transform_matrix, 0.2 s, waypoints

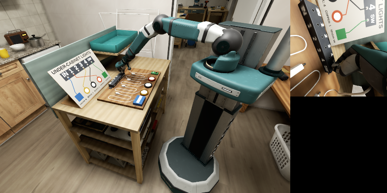R 216 -734 71, -35 -36 -87, 73 -69 -1, 0, tips 16 36 123, 17 58 125, 7 45 63. Base. Camera 696 268 644, -46 -63 -62, -80 60 -2
matrix: 0.592 0.727 -0.348 0.216 0.634 -0.686 -0.355 -0.734 -0.497 -0.010 -0.868 0.071; gripper: 0.000; thumb: 0.016 0.036 0.123; index: 0.017 0.058 0.125; middle: 0.007 0.045 0.063
base: 0.000 0.000 0.000

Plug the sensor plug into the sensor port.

matrix: 0.590 0.726 -0.353 0.214 0.642 -0.687 -0.340 -0.734 -0.490 -0.026 -0.872 0.064; thumb: 0.019 0.057 0.115; index: 0.020 0.035 0.115
